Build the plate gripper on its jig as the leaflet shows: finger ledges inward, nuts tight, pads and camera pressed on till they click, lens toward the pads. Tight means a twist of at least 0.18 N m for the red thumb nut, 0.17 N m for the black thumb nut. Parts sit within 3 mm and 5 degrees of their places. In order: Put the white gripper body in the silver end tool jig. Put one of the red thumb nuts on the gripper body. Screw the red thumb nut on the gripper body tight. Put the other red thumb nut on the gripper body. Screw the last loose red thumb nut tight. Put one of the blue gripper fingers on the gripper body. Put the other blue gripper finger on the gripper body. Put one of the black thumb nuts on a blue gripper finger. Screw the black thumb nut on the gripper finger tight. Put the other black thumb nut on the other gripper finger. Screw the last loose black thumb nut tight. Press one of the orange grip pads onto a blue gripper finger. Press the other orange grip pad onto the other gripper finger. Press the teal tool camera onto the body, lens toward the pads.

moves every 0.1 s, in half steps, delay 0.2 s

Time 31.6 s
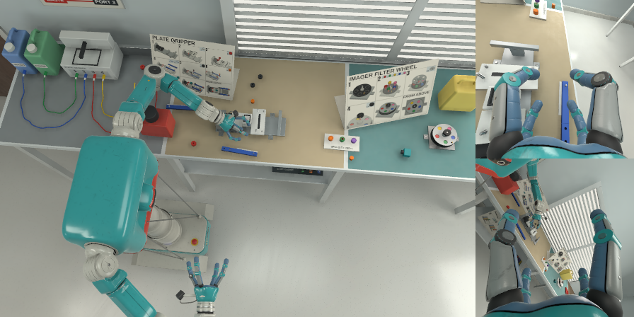C571 R452845274499508600593464503126t500427623i572500623m500572623r428500623e400891217 L478924428576560476534431436064t500539623i539500623m500461623r461500623e378887481

R497488500e500492503 L497490500e494510492
R497474500e501480504 L497474500e488512484
R498458501e504466505 L498458501e488500484
R498448501e505458504 L498448501e492490486
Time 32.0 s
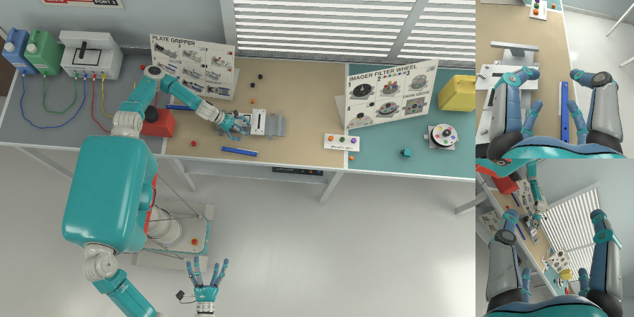C571 R452842274499508600593464503126t500427623i572500623m500572623r428500623e400889217 L478921427576560476534431436064t500539623i539500623m500461623r461500623e377888480

R498446501e505454504 L498448501500498500500e493484488
R499452498e502458503 L497452500e494480489
R499458498e500462503 L497458500e494478489
R498460501e500462503 L498460501e494478489
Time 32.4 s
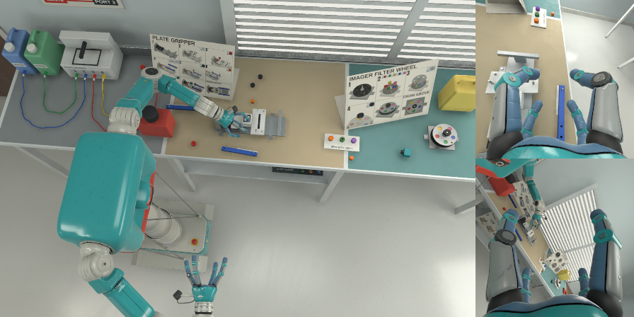C571 R452832274499508600593463503126t500427623i572500623m500572623r428500623e402880218 L478911428576560476534431436064t500539623i539500623m500461623r461500623e375885477

R498456501e500460503 L500456500e496478488
R498462501e500464503 L500462500e495480486
R500474500e495474504 L498474501e494488485
Le494500489
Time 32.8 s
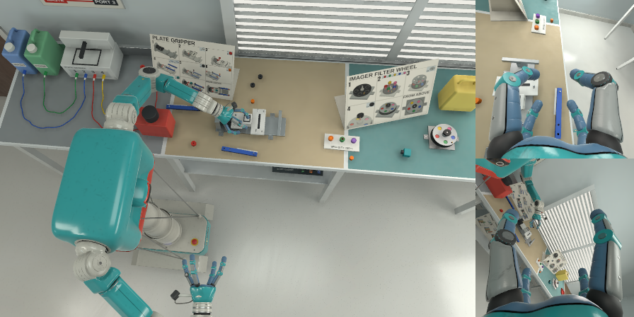C571 R452823274499508600593463503126t500427623i572500623m500572623r428500623e401871218 L478902428576560476534431436064t500539623i539500623m500461623r461500623e374880474

R497496500
hold
hold
hold
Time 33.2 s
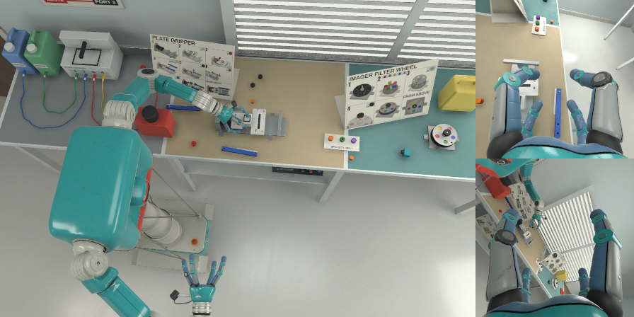C571 R452823274499508600593464503126t500427623i572500623m500572623r428500623e401870219 L478902428576560476535431436064t500539623i539500623m500461623r461500623e374880473

B497500500
B486500500
B471500501
B462500501
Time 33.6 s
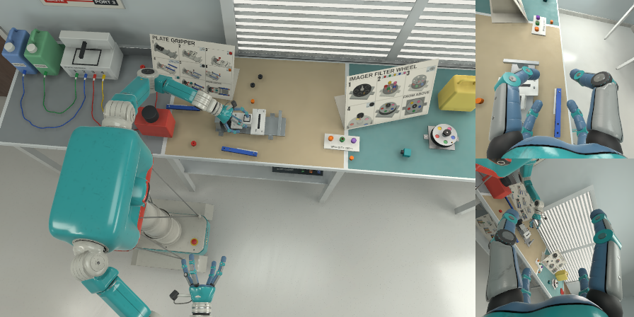C571 R451823274499508600593464503126t500427623i572500623m500572623r428500623e398870219 L476902428576561476535431436064t500539623i539500623m500461623r461500623e371880473

B460500501
B467500502
B482500502
hold
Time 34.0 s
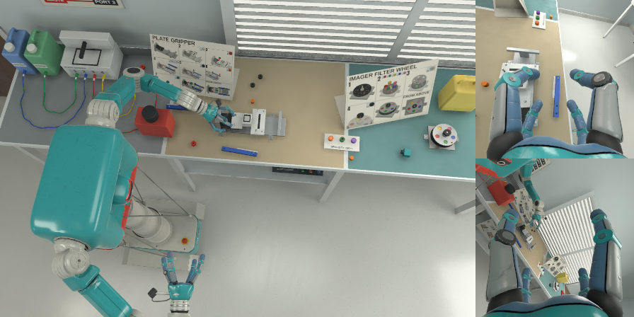C571 R432822276500508600593463503126t500427623i572500623m500572623r428500623e383870220 L458901429576560476534431436064t500539623i539500623m500461623r461500623e356880475

L509502498
hold
hold
hold
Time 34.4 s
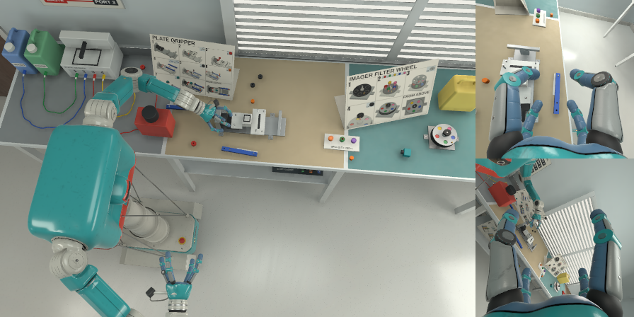C571 R433823276499508600593464504126t500427623i572500623m500572623r428500623e382870221 L458902430576560476535431436064t500539623i539500623m500461623r461500623e354880475

hold
hold
hold
hold
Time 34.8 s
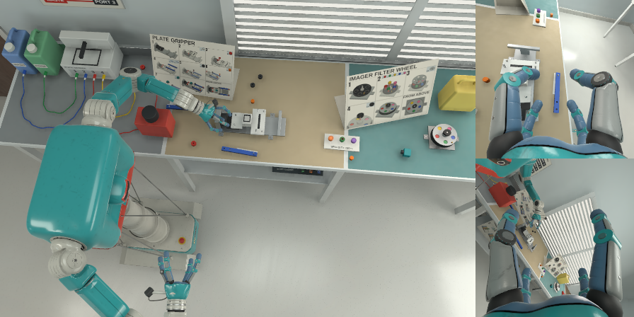C571 R433822276499508600593464504126t500427623i572500623m500572623r428500623e382870221 L458902430576560476535431436064t500539623i539500623m500461623r461500623e354880475

L482518499508504511500t500498500i498500500m500502500r502500500
L466540495517508522500t500490500i489500500m500511500r511500500
L450556493524512532500t500489500i488500500m500512500r512500500
L437566493528516537500t500494500i495500500m500505500r505500500
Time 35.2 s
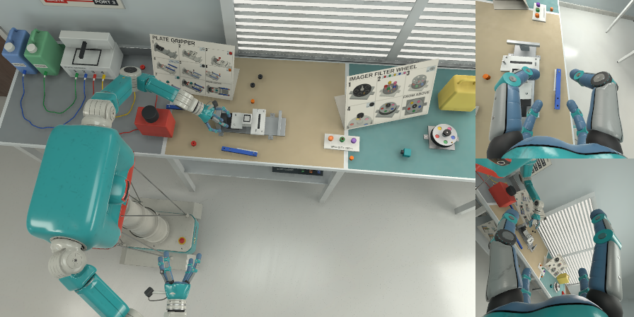C571 R433822276499508600593464504126t500427623i572500623m500572623r428500623e382870220 L454906429570568478538438431058t500536623i536500623m500464623r464500623e354878476

L423572491531522544500t500493498i489500497m500511497r511500497
L413572488532528549500t500498500i497500500m500503500r503500500
L409568489533534550500t500494498i490500497m500509497r510500497
L409562489529536548500t500485494i479500490m500521490r521500490
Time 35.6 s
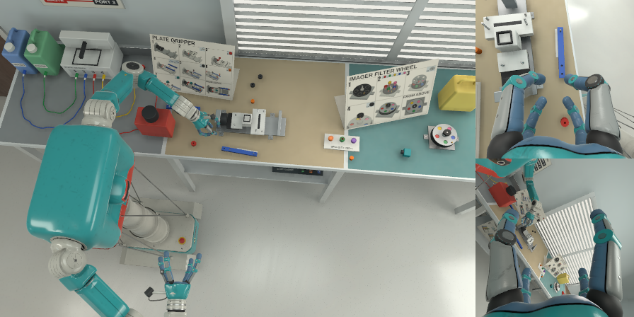C571 R433822276499508600593463504126t500427623i572500623m500572623r428500623e382870220 L438922427542590486540468414038t500526622i525500622m500475622r475500622e358874478

L418552491523532543500t500499500i497500500m500502500r503500500
L431542495518528537500t500494499i492500498m500509498r508500498
L452534499512522529500t500508504i513500506m500488506r487500506
L470528503506514518500m500490504
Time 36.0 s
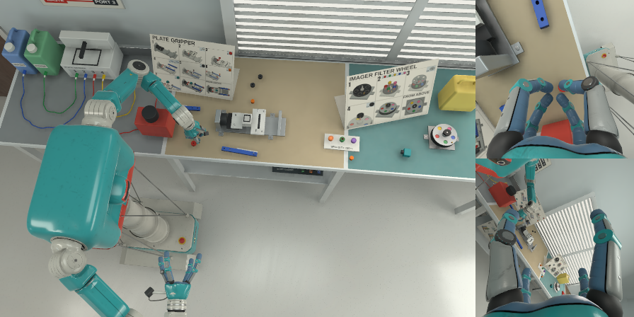C571 R433822276499508600593463504126t500427623i572500623m500572623r428500623e382870220 L419935425509600497523495403022t500520620i515500619m500484619r485500619e364873478

L486516501502506509500
hold
hold
L500496500500500500500
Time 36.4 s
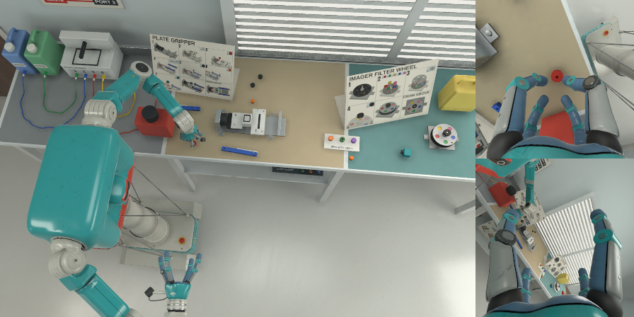C571 R433822276499508600593463504126t500427623i572500623m500572623r428500623e382870220 L415939426500600500517500401036t500525623i525500623m500475623r475500623e365874477

hold
L498498501
hold
hold
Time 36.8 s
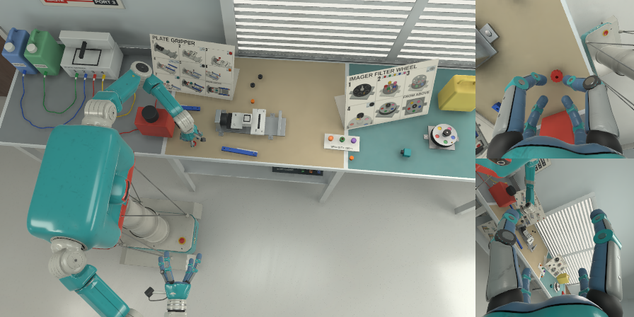C571 R433822276499508600593464504126t500427623i572500623m500572623r428500623e382870220 L415939426500600500517500401037t500525623i525500623m500475623r475500623e365874477

L497510500
L494526499
L493536498
L495538496
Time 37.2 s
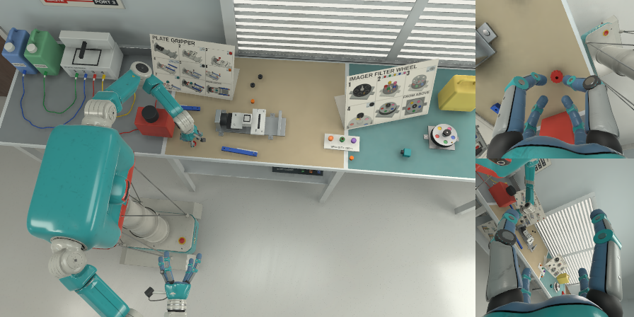C571 R433822276499508600593463504126t500427623i572500623m500572623r428500623e382870221 L414942426500600500517500401037t500525623i525500623m500475623r475500623e364875476

L496536498
L497532500
L498524501
L500516500
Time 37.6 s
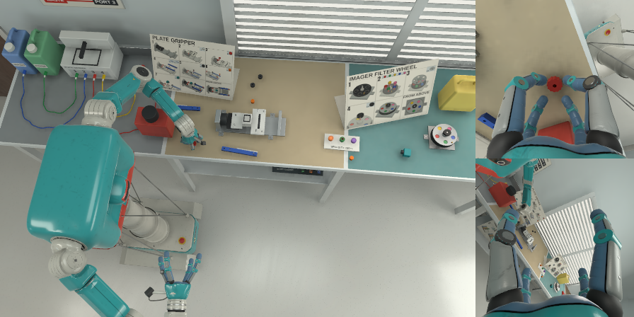C571 R433822276499508600593464504126t500427623i572500623m500572623r428500623e382870221 L414950425500600500517500401037t500525623i525500623m500475623r475500623e363878474

L499508498501502502500
hold
hold
hold
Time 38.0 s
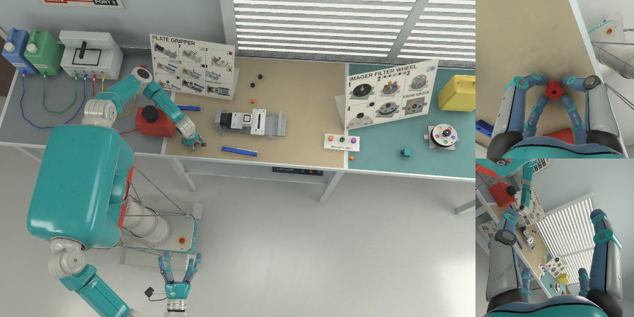C571 R433822276499508600593463504126t500427623i572500623m500572623r428500623e382870221 L414953425499600500516500401037t500525623i525500623m500475623r475500623e364880473

hold
L501494502t500496500i495500500m500505500r505500500
hold
Lt500496500i495500500m500505500r505500500
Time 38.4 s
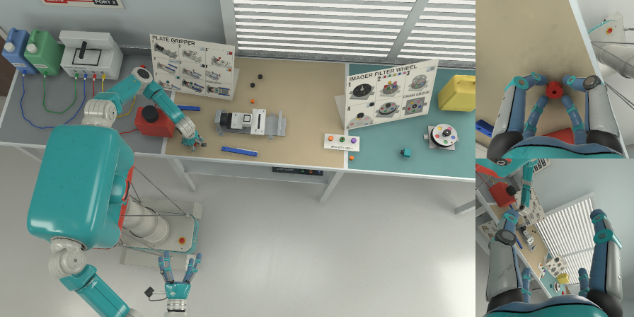C571 R433822276499508600593463504126t500427623i572500623m500572623r428500623e382870221 L414952425499600500516500401036t500525623i525500623m500476623r475500623e364880473

Lt500496500i495500500m500505500r506500500
Lt500496500i495500500m500505500r505500500
Lt500496500i494500500m500505500r506500500
Lt500499500i498500499m500501500r502500499
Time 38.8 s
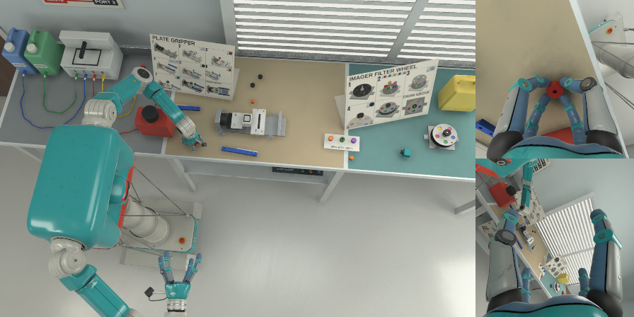C571 R433822276499508600593463504126t500427623i572500623m500572623r428500623e382870221 L414952425499600500516500401025t500519623i519500624m500481623r481500624e364879473

Lt500494497i489500495m500510495r511500495
Lt500488494i481500489m500519490r520500489
Lt500484491i475500485m500524486r525500485
hold
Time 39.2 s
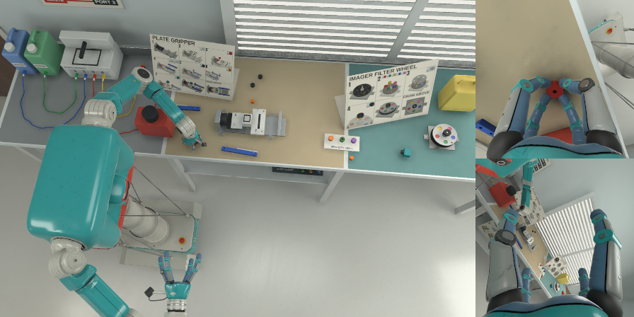C571 R433822276499508600593464504126t500427623i572500623m500572623r428500623e382870221 L414952425499600500516500401021t500518623i517500623m500483623r483500623e364879473

L499496498i477500486m500522487
hold
hold
hold
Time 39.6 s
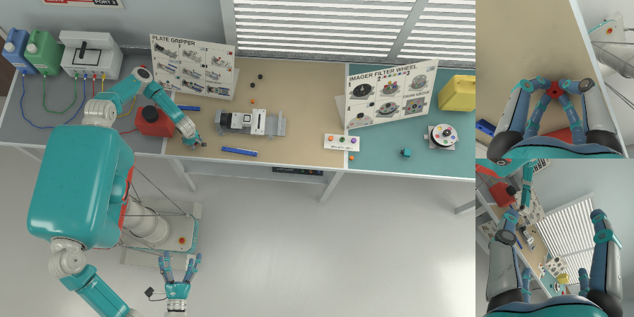C571 R433822276499508600593463504126t500427623i572500623m500572623r428500623e382870221 L414952425499600500516500401020t500517622i517500623m500484623r484500623e364879473

L498482507
L494464515499498498500e486484515
L484452529
L478444544502496499500
